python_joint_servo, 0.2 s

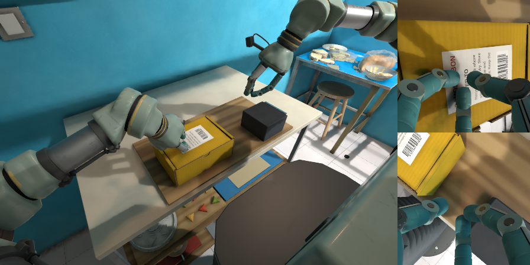R joints 112 62 -95 119 -98 84 -63, 456 -219 196, 24 38 -89, 16 -92 -35, 13, tips 0 -28 147, 7 4 147, -7 3 148. L joints 83 40 -79 122 -127 78 2, 479 41 107, 29 -50 -82, 41 -71 58, 11, tips 0 13 146, 12 -7 147, -12 -7 147. Torso joints 289. Base. Camera 110 213 503, 62 -40 -67, -56 -83 -3
right.servo_j([1.955, 1.078, -1.664, 2.078, -1.717, 1.463, -1.096])
right.gripper.move(0.013)
right.move_thumb(0.000, -0.028, 0.147)
right.move_index(0.007, 0.004, 0.147)
right.move_middle(-0.007, 0.003, 0.148)
left.servo_j([1.440, 0.694, -1.370, 2.135, -2.225, 1.363, 0.032])
left.gripper.move(0.011)
left.move_thumb(0.000, 0.013, 0.146)
left.move_index(0.012, -0.007, 0.147)
left.move_middle(-0.012, -0.007, 0.147)
torso.move(0.289)
base.move(0.000, 0.000, 0.000)

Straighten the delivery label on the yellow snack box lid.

right.servo_j([1.982, 1.107, -1.668, 2.100, -1.751, 1.489, -1.105])
right.gripper.move(0.012)
right.move_index(0.005, 0.004, 0.146)
right.move_middle(-0.006, 0.003, 0.147)
left.servo_j([1.434, 0.693, -1.374, 2.132, -2.226, 1.360, 0.030])
left.gripper.move(0.018)
left.move_index(0.018, -0.013, 0.150)
left.move_middle(-0.013, -0.010, 0.148)
